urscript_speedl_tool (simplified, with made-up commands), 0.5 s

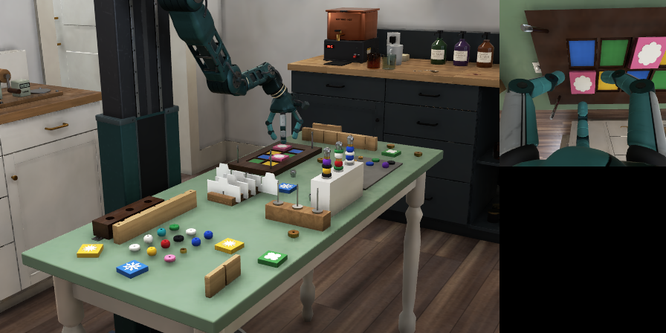R 111 582 2180, 3 100 -2, -91 2 -42, 65, tips 0 -41 152, 36 21 152, -35 20 152. Base. Camera 644, -1 30 95, 100 2 0

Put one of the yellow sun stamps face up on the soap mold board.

speedl(in_tool([0.189, -0.062, -0.064, -0.03, 0.00, 0.43]), a=5)
rq_move(136)
set_thumb([0.000, 0.000, 0.000])
set_index([0.000, 0.000, 0.000])
set_middle([0.000, 0.000, 0.000])
set_base([0.000, 0.000, 0.000])
